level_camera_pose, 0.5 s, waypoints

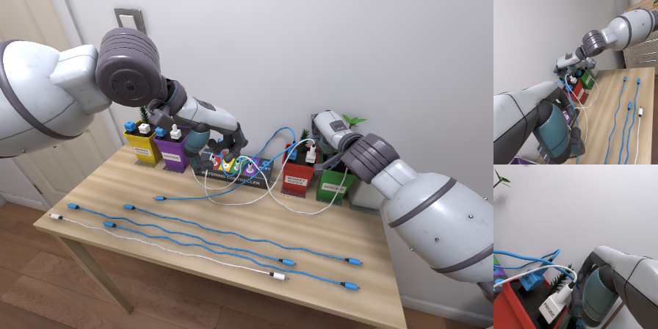R 231 399 602, 5 77 64, -20 -62 76, 5, tips 24 40 133, 26 76 136, 9 54 93. L -56 333 390, 0 100 0, -81 0 -58, 13, tips 24 -35 133, 26 -82 135, 9 -54 93. Base. Camera 578, 1 65 76, 100 -2 0
R558600401505577564480438576005t500500500i500500500m500500500 L486583348500600500419500442013t500500500i500500500m500500500 B500500500

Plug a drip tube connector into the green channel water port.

R558600401505577564480438576000t500506500i501495500m500501500 L486583347500600500419500442013i500500501
